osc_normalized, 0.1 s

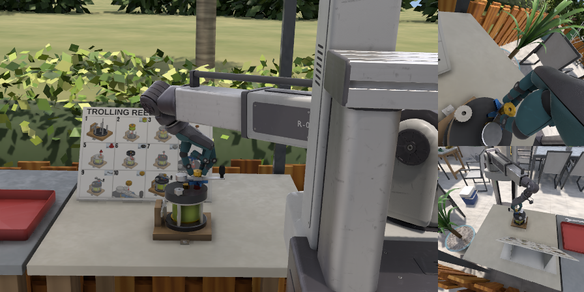R 529 409 174, 1 1 -100, 32 -95 -1, 18, tips 13 30 122, 23 61 122, 6 64 123, -8 28 65, -17 31 56. Base. Camera -727 331 621, 96 2 -29, 3 -100 3

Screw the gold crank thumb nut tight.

[-0.003, -0.001, 0.003, -0.003, -0.001, -0.006, 0.89, 0.000, 0.000, 0.000, 0.001, 0.006, 0.000, 0.000, 0.000, 0.000, 0.000, 0.000, 0.000, 0.000, 0.000, 0.000, 0.000, 0.000, 0.000]
